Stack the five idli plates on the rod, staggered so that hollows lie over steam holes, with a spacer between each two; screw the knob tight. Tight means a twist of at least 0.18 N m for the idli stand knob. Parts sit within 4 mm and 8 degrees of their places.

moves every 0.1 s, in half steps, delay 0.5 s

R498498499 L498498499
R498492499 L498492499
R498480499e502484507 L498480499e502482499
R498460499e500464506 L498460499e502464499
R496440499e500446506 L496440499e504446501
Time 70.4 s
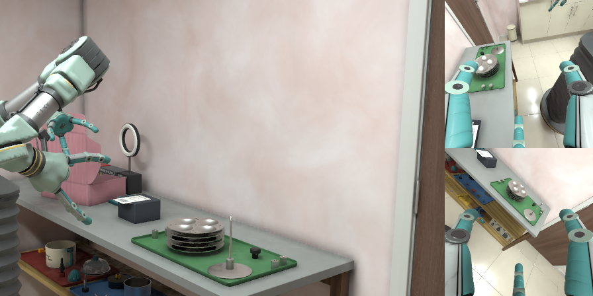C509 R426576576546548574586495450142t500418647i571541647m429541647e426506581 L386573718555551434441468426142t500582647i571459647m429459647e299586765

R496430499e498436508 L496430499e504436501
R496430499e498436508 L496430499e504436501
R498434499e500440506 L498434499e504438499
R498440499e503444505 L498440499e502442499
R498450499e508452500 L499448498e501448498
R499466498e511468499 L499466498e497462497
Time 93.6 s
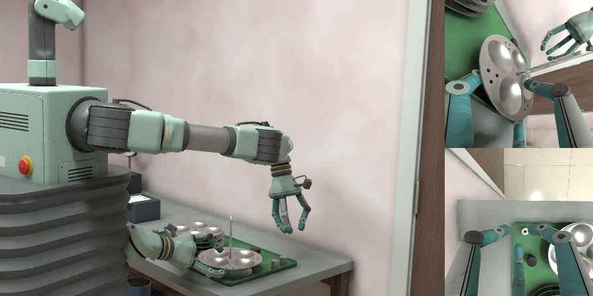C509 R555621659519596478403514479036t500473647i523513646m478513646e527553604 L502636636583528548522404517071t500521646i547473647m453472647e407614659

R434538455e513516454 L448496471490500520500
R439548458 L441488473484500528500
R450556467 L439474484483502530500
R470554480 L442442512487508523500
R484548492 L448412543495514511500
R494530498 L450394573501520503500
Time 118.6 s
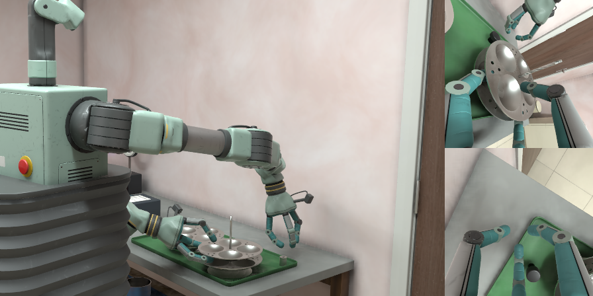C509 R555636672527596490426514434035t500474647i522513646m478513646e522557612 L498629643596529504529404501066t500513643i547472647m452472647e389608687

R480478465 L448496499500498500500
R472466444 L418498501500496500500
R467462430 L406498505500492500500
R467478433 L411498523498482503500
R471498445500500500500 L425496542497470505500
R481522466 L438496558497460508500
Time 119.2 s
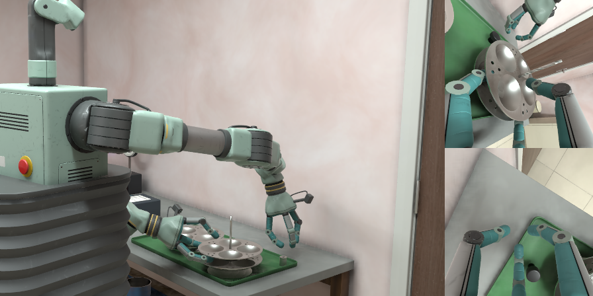C509 R555636672527596490426514434035t500474647i522513646m478513646e523557612 L498628643596529504529404501072t500522647i547472647m453473646e389608687

R489530483 L446496565496456509500
R496524495 L446496568496454509500
L446496568496454509500
L445496567497454508500
L447496566497454508500
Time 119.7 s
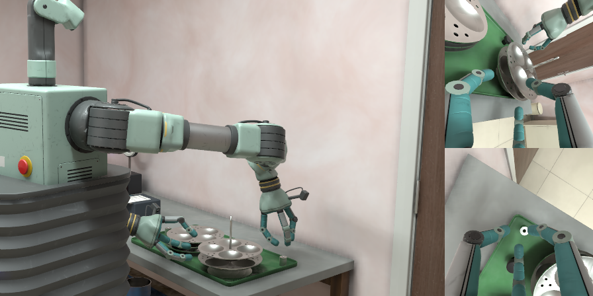C509 R550631660528596491427515434035t500474647i522513646m478513646e529552599 L482628646595530511530405504072t500522647i547472647m453473646e375613687

L451496561497456508500
L457496555497462508500
L463496545498468506500
L473498535498476506500
L482498520
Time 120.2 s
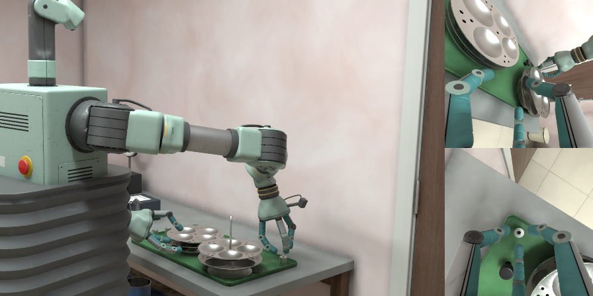C509 R549636658528596491427515434035t500474647i522513646m478513646e530555597 L471628660585537538533407516072t500522647i547472647m453473646e366620679

L489496510499492502500
hold
hold
hold
R498516499t500504500i497499500m503498500
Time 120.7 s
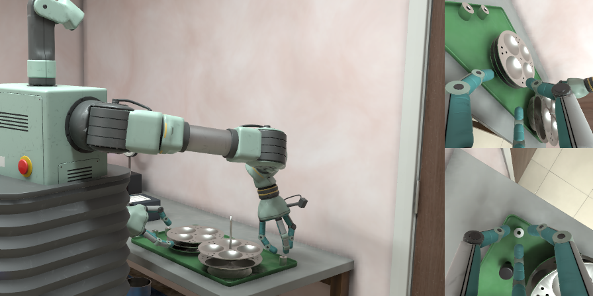C509 R549636658527596491427515434035t500474647i522513646m478513646e530555597 L463628671571542557533409526072t500522647i547472647m453473646e363624671

R498536499t500505500i497498500
R498546499t500505500i497498500m504498500
R499540502t500505500i497498500m504498500
R498524499t500505500i497498500m504498500
Rt500505500i496498500m504498500
